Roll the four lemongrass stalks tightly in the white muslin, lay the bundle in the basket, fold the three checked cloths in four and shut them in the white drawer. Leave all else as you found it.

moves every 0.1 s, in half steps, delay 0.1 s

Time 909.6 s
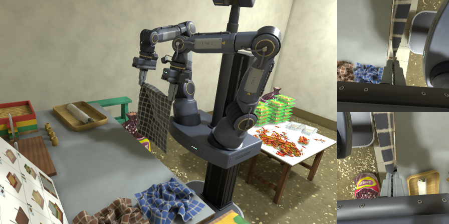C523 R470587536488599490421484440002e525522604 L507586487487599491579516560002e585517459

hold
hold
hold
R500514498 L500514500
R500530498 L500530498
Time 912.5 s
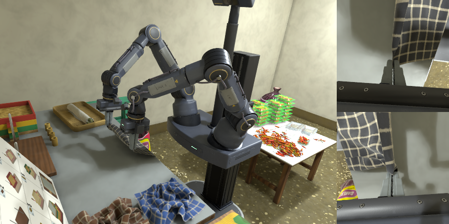C523 R432633508493600494421491440002e476529561 L470633458493600494579509560002e542538445

R450506459493500507500 L451506461493500507500
R450504459493500509500 L449506461493500509500
R449504461493500511500 L449504461493500509500
R451502461493500511500 L449504461493500509500
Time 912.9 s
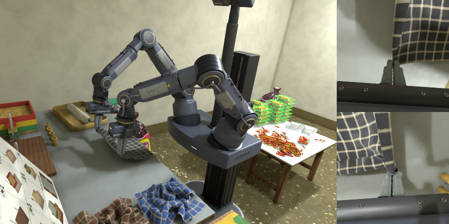C523 R421635499488599491421485440002e471534555 L459635450488599491579515560002e536543444

R451502463491500511500 L449502463491500511500
R449502461491500511500 L451504461491500513500
R449504461491502513500 L449502461491500515500
R451504461491500513500 L451502461491500513500
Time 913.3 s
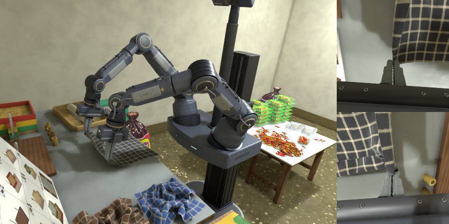C523 R410636491481597485423476441002e467539551 L448636442481597485577524558002e531548444

R463502470491500511500 L463502470491500511500
R476500482493500507500 L476500482493500507500
R491498493 L489498493
R498498498498500502500
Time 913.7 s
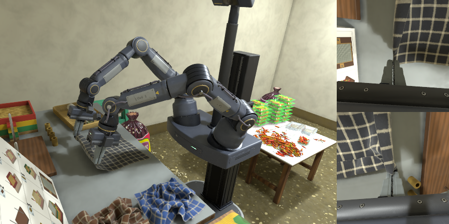C523 R402637485474594480425467443002e464543548 L440636435474594480575533557002e528551445

L502498500500500502500
hold
hold
hold
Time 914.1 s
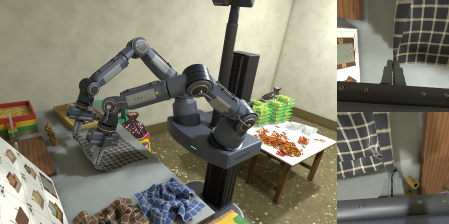C523 R401637485473594479425466443002e464543548 L439636435473594479575534557002e528551445

R510488505502500500500 L509490507500500498500
R517478512502500498500 L517480512502500496500
R526468519505500494500 L526468519504500496500
R530464523505500492500 L532464521505500494500
R536464525505500494500 L536464525505500494500
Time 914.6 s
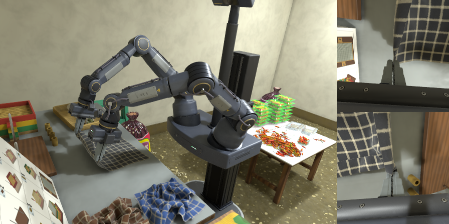C523 R404633487475595481424468443002e466540550 L442633437475595481576532557002e530549445

R538468528505500494500 L538468528505500492500e522480496
R540474528505500494500 L540474528505500492500
R541478530505500492500 L541480530505500494500
R543484532505500492500 L543484532505500494500
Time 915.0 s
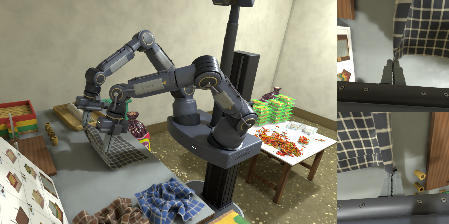C523 R411627492479596484423473442002e471534554 L449626442479596484577526558002e535543445

R545488532505500494500 L545488534505500494500
R545494532504500496500 L545494532505500494500
R545498532 L545498532
R543504532502500498500 L543504532
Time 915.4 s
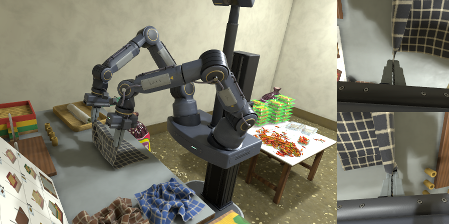C523 R420624499483598487422478441002e475530560 L458624449483598487578522559002e541538446

R543508532 L543508530
R541512532 L542512528
R541514530 L541514530
R541518530 L541518530
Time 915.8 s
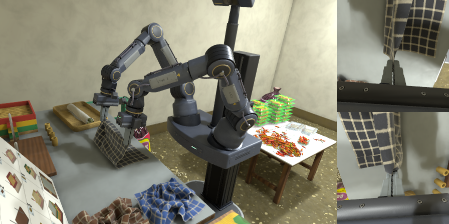C523 R429626506483598487422479441002e480526565 L467626456483598487578521559002e545534447

R541522530 L541524530
R538524528 L538526528
R534524525 L534524525
R526520519 L526518519
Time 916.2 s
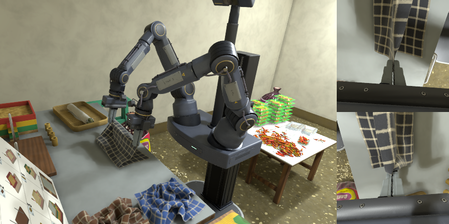C523 R437631512483598487422479441002e484524568 L475631462483598487578521559002e548531449

R517512512 L517512512
R510506505 L510506505
hold
hold
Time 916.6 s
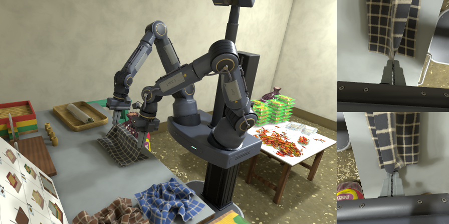C523 R441634514483598487422479441002e484524569 L478634465483598487578521559002e548531450

hold
hold
R502506502 L504506504
R504514502500500498500 L505514507
R504524504 L509524509498500502500
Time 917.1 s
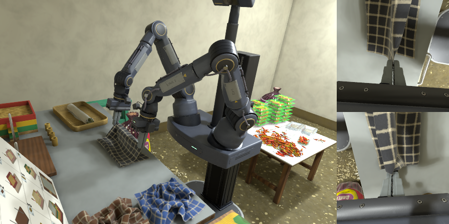C523 R441635514484598487422479441002e484524569 L479635465483598487578521559002e548531450

R504528504502500498500 L511528511498500504500
R506532505502500496500 L515532513498500504500
R506532503504500496500 L513530511498502504500
R504532502505500494500 L513530509
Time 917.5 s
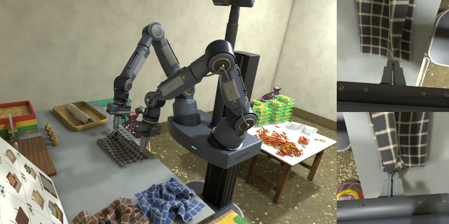C523 R441641515486598489421482441002e481526566 L481641467481597486577523559002e546531452

R504532500507500493500 L515530511
R506532503507500493500 L513530509500498498500
R504530502505500492500 L511526507502500496500
R504522502503500494500 L508516505504500496500
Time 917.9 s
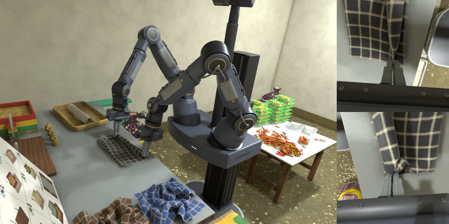C523 R442648516491599493421489440002e476529561 L483647469482597486578523559002e542532454

R504514500 L506510503
R506504503 L504504502502500498500
R509500507
R513502509 L502498500502500498500
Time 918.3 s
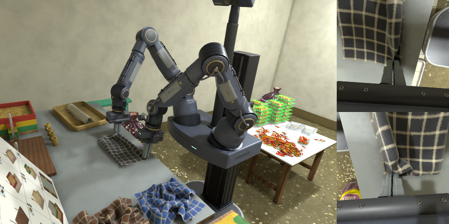C523 R442651516493600494421491440002e474531560 L484649470484598488578520559002e541534453

R515500511502500500500 L502500500502500498500
R517500512 L502500500502500496500
R517502512
R515500509
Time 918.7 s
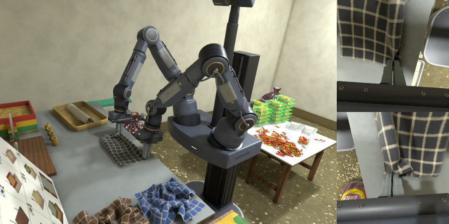C523 R445651518493600494421491440002e475530561 L484650470486598489579518559002e540535452

R509500507 L502500500
R506502505
hold
hold
R502496502498500502524 L502498500500500498524
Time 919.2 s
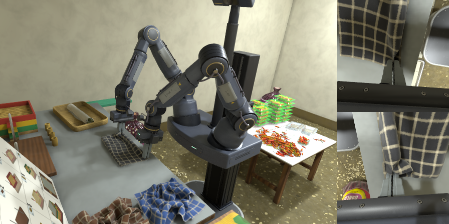C523 R446651519493600494421491440002e476529561 L484650470486598489579518559002e540535452

R504492502495500506500
R504492502 L504498502
R506494503 L506498505
R508496505 L509498507
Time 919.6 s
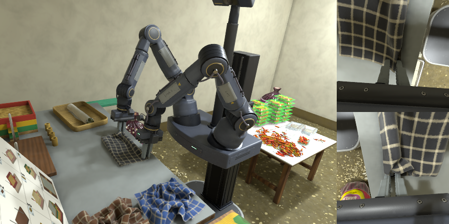C523 R447650519490599492421488440016e477528562 L484650470487599489579517559019e540535452

R513498509 L513498509
R517498512 L517498512
R519496514 L519498512
R521494514 L521494514
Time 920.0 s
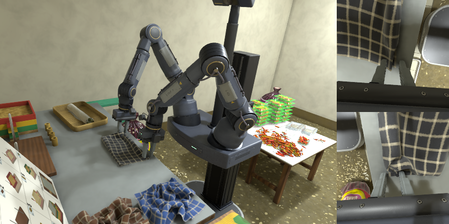C523 R449650521490599492421488440026e479527563 L486649472487599490579517559026e541534453

R521492514 L521492514
R517486512 L517486512e514492497
R513478509 L513480509
R506466503 L506466503
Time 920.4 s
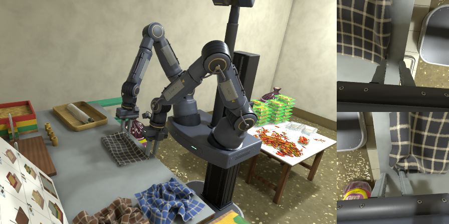C523 R452649523490599492421488440026e482525566 L490648474487599489579517559026e543532454

R496456496 L496456496
R485446489 L485446487
R476444482 L478444482
R474450480 L472448479
